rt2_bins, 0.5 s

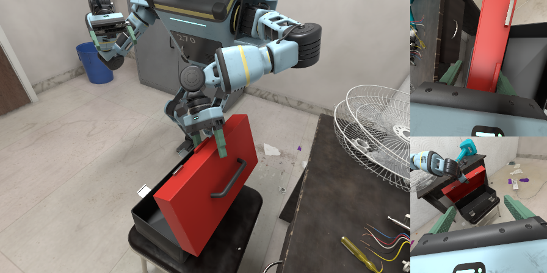R 485 -106 890, 49 79 -37, 83 -55 -6, 110. L 637 351 727, 42 54 -73, -8 -78 -63, 72. Camera 1032 517 1166, -68 -32 -66, -48 88 6

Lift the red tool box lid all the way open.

0 128 128 128 128 128 128 0 133 196 123 91 132 128 101
